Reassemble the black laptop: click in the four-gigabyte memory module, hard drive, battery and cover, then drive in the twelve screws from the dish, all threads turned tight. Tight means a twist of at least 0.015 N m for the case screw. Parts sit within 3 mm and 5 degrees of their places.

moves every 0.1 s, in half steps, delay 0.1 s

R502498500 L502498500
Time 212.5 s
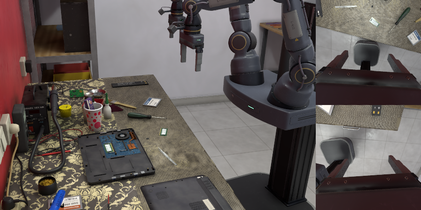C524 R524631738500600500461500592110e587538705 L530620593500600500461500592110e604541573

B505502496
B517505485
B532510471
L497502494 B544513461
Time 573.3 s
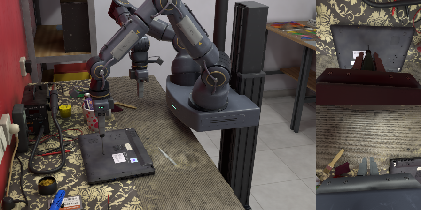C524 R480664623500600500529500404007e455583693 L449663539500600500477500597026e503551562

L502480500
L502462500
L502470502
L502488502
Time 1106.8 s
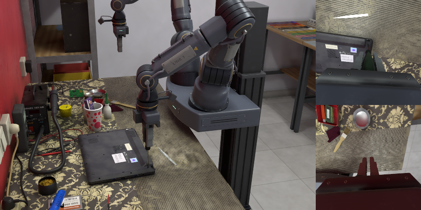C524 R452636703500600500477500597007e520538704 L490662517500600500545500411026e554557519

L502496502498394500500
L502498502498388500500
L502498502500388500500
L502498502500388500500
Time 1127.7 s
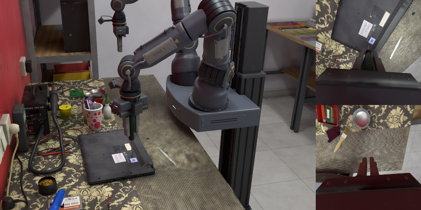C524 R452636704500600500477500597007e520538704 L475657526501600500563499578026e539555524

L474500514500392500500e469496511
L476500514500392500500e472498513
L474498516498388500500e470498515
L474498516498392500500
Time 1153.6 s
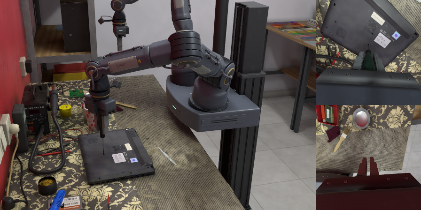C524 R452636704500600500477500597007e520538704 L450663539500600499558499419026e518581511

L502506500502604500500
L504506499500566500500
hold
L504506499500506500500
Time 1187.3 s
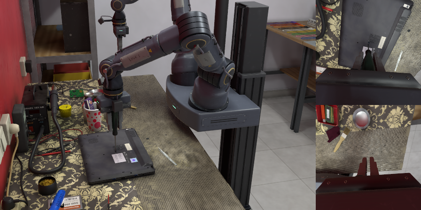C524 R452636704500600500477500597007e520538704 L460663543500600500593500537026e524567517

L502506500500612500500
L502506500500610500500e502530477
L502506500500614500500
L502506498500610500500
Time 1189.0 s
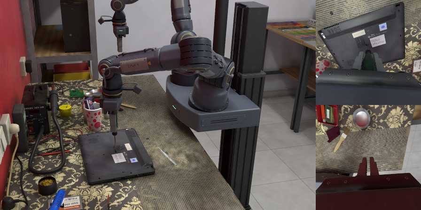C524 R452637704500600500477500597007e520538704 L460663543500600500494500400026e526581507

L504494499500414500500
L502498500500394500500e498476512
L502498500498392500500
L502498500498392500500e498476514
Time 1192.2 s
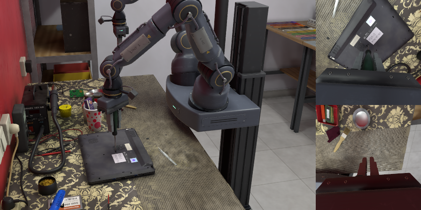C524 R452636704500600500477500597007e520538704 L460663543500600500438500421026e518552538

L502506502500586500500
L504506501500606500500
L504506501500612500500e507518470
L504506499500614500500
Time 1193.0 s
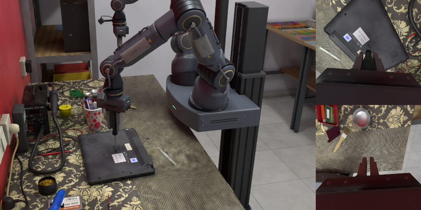C524 R452636704500600500477500597007e520538704 L460663544500600500419500559026e521557529

L504506499500612500500
L504506499500614500500
L504506497500612500500
L504506497500612498500e504526473
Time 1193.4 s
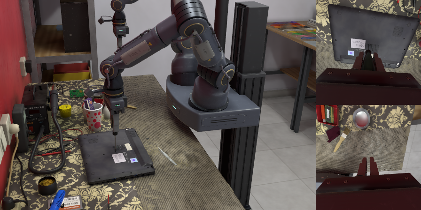C524 R452637704500600500477500597007e520538704 L460663544500600500487500599026e523560524

L504506497500612500500
L504506497500610500500
L502506498500612500500
L502506498500612500500e502528473
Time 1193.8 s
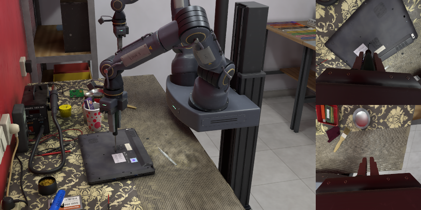C524 R452636704500600500477500597007e520538704 L460663543500600500563500578026e524565519

L502506498500614500500
L502506498500612500500
L502506500500612500500e502530477
L502506500500610500500
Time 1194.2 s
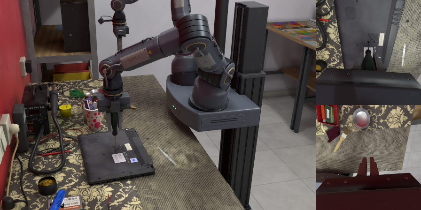C524 R452637704500600500477500597007e520538704 L460663543501600500600499507026e524570515

L502506500500612502500
L502506498500610502500e504530477
L502506500500610500500
L502506500500610500500
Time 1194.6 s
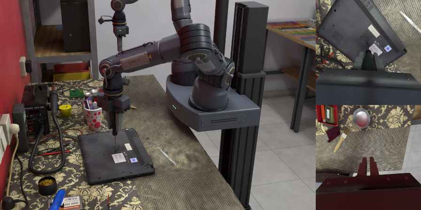C524 R452636704500600500477500597007e519538704 L460663543500600500573500432026e525575511

L502506500500612500500e501534482
L502506500502614500500
L502506500502604500500
L502506500500566500500
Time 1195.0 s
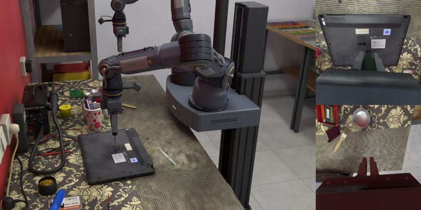C524 R452636704500600500477500597007e520538704 L460663543500600500503500400026e525581508

hold
L502506500500506500500
hold
L502504500
L502500500
L504494499500494500500
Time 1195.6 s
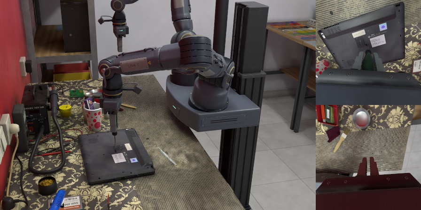C524 R452636704500600500477500597007e520538704 L460663543500600500492500400026e525581508

L504492499500456500500e501492504
L502494500500414500500e501484508
L502498500500396500500
L502498500500394500500
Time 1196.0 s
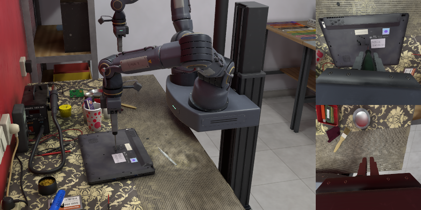C524 R452636704500600500477500597007e520538704 L460662543500600500525500403026e526579508

L502498500498392500500e498476514
L502498500498390500500
L502498502500390500500
L502498502500390500500e497476517
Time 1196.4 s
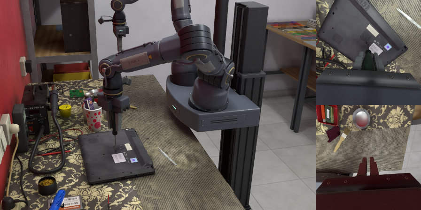C524 R452636704500600500477500597007e520538704 L460662543500600500587500450026e525574512

L504498499500390500500
L504498499500392500500
L502498502498392500500e495478519
L500498502498390500500
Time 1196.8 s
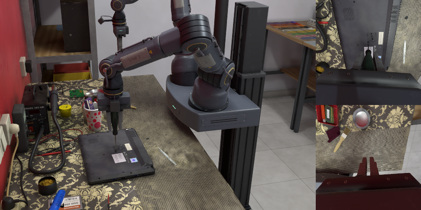C524 R452636704500600500477500597007e520538704 L461662543500600500592500539026e525567517

L502498502500392500500
L502498502500392500500
L502498502500390500500e495482519
L502498502500392500500
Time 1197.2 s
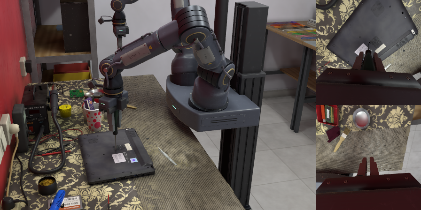C524 R452636704500600500477500597007e520538704 L461662543500600500544500590026e524563521

L500498500500392500500
L500498502500390500500e493486519
L500500502500392500500
L502500500500390500500
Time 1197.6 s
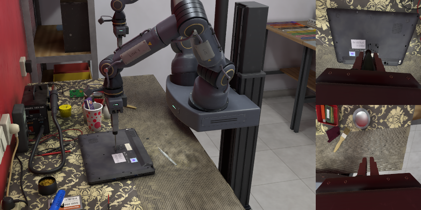C524 R452636704500600500477500597007e520538704 L460662544501600500465500594026e522559525

L502498500498390500500
L500498500498392500500e493486519
L500498500500390500500
L500498500500390502500
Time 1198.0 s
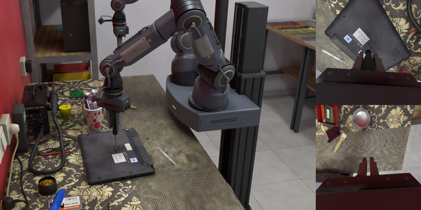C524 R452636704500600500477500597007e520538704 L460662544501600500404501529026e520555531

L500498500498392502500
L502498500500392500500e493490519
L502498500500392500500
L502500500500396500500
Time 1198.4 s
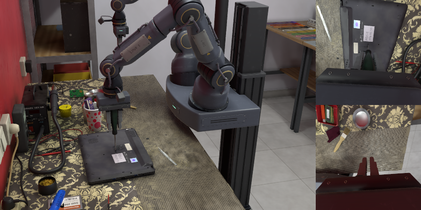C524 R452636704500600500477500597007e520538704 L460662544500600500413500451026e519552536

L502502500500436500500
L502504500500480500500
L502506500
L502506502500508500500
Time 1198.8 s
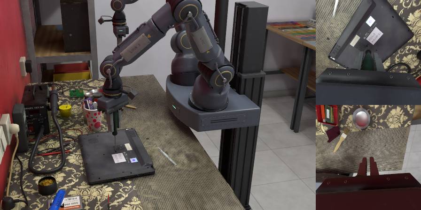C524 R452636704500600500477500597007e520538704 L460663543500600500439500421026e518552538

L502506502500544500500e501510484
L502506502500586500500
L502506500500608500500
L504506499502612500500
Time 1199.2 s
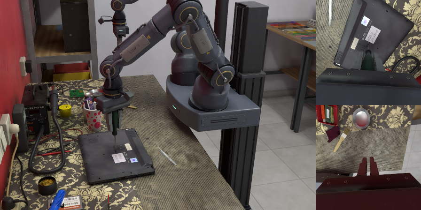C524 R452637704500600500477500597007e520538704 L460663544500600500412500452026e519554535

L504506499502612500500
L504506499500612500500e507520470
L504506501500610500500
L504506499500612500500
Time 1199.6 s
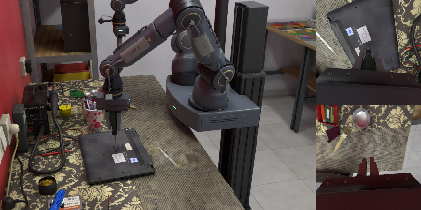C524 R452637704500600500477500597007e520538704 L460663544500600500405500532026e521557530

L504506499500610500500
L504506499500612500500
L504506499500612500500e505524471
L504506497500612500500
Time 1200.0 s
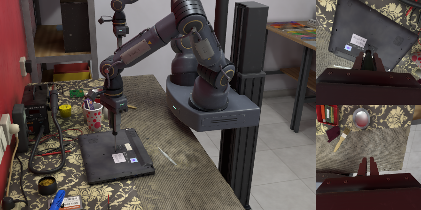C524 R452636704500600500477500597007e520538704 L460663544500600500458500591026e522560525

L504506497500612500500
L504506497500612500500
L504506497500612500500e502526473
L504506497500612500500
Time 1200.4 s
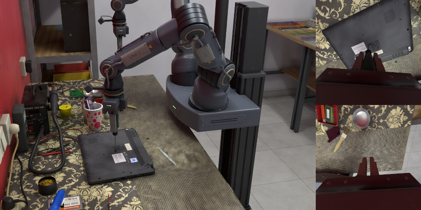C524 R452636704500600500477500597007e520538704 L460663544500600500537500593026e524564520

L502506498500612500500
L502506498500610500500e502530477
L502506498500612500500
L502506498500612500500
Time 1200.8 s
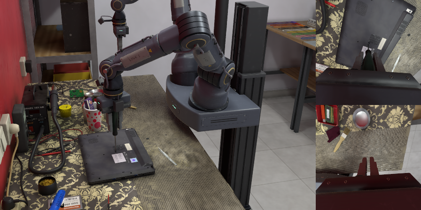C524 R452637704500600500477500597007e520538704 L460663543500600500593500536026e524569516

L502506500500610500500e502530477
L502506500500610500500
L502506498500614502500
L502506500500612502500e503530479
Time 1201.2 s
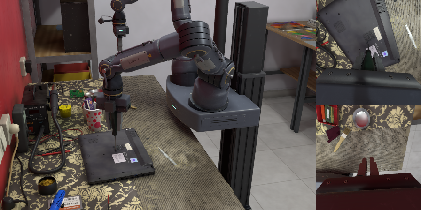C524 R452636704500600500477500597007e520538704 L460663543500600500590500457026e525574512

L502506500500610500500
L502506500500610500500
L502506500502608500500e501534482
L502506500500604500500
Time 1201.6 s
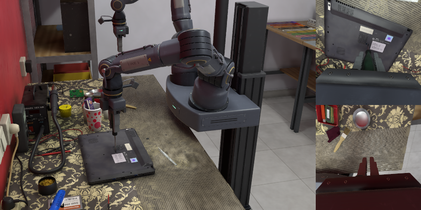C524 R452636704500600500477500597007e520538704 L460663543500600500531500405026e525580508

L502506500500566500500
L502506500500524500500
hold
hold
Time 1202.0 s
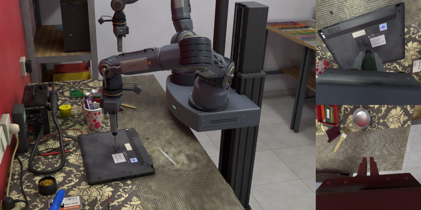C524 R452636704500600500477500597007e520538704 L460663543500600500492500400026e525582507

L504500497
L504494497500494500500
L502492500500456500500e504492501
L502494500500414500500
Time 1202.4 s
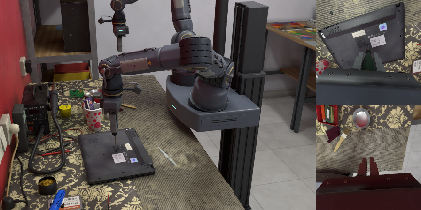C524 R452636704500600500477500597007e520538704 L460662543500600500498500400026e526581508

L502498500500396500500
L502498500500394502500
L502498500498390500500e498476514
L502498502500392500500
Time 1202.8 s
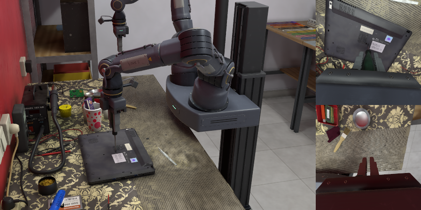C524 R452636704500600500477500597007e520538704 L460662543500600500568500427026e526575511

L502498502500392500500
L504498501500390500500e497476517
L504498501500392500500
L502498500500392500500
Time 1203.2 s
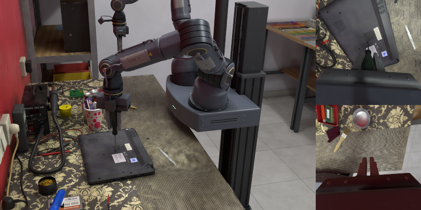C524 R452636704500600500477500597007e520538704 L461662543500600500600500499026e525569515

L502498500500390500500e495478519
L502498502500392500500
L502498502500392500500
L502498502500388500500e493482521
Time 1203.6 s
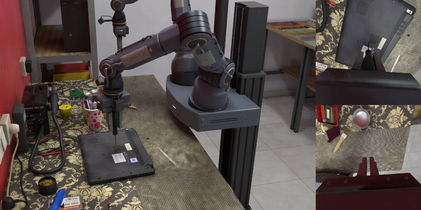C524 R452636704500600500477500597007e520538704 L461662543500600500569500572026e524564519

L500498502500390500500
L502500502500390500500
L500498502500392500500
L502498502500392500500e493486519
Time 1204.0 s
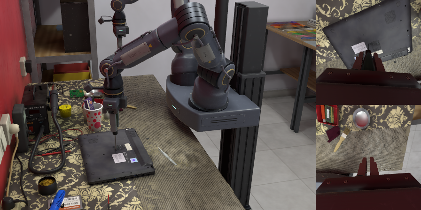C524 R452636704500600500477500597007e520538704 L461662543500600500495500600026e523560524

L500498500500390500500
L502498500500390500500
L500498500500392500500
L500498502500390500500e493488517
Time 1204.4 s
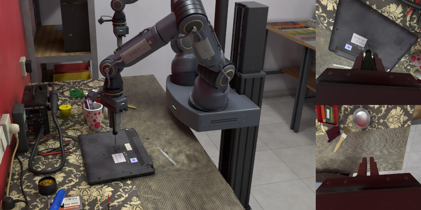C524 R452636704500600500477500597007e520538704 L460662544500600500424500565026e521557529

L500498500500390500500
L502498500500390500500
L502498500498390500500
L500498500498390500500e493490521
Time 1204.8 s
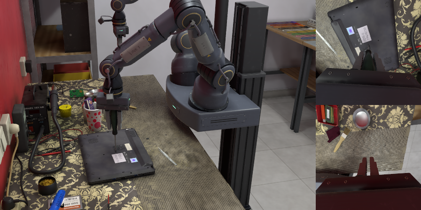C524 R452636704500600500477500597007e520538704 L460662544500600500401500489026e520554534

L500500500500390500500
L502500498500398500500
L502502500500436500500
L502506500500478502500
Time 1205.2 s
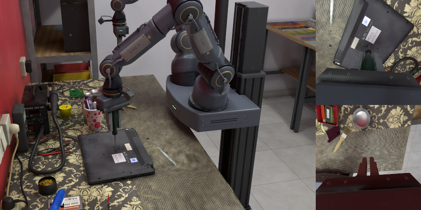C524 R452636704500600500477500597007e520538704 L460662543500600500436500423026e518552538

L502510500
L502510500500508500500
L502510500500546500500
L502512502500588500500
